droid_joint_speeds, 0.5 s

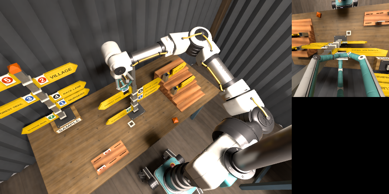R joints 109 10 -99 91 103 -93 20, 583 42 382, 4 -15 -99, 52 85 -11, 0, tips 0 -5 199, 5 2 199, -8 5 199. Torso joints 354. Base. Camera 102 274 1104, 41 -34 -84, -60 -80 3

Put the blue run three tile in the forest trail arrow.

[-0.01, 0.00, -0.05, 0.02, -0.01, 0.05, 0.01, 0.97, 0.000, 0.000, 0.000, 0.000, 0.000, 0.000, 0.000, 0.000, 0.000, 0.001, 0.000, 0.000, 0.000]
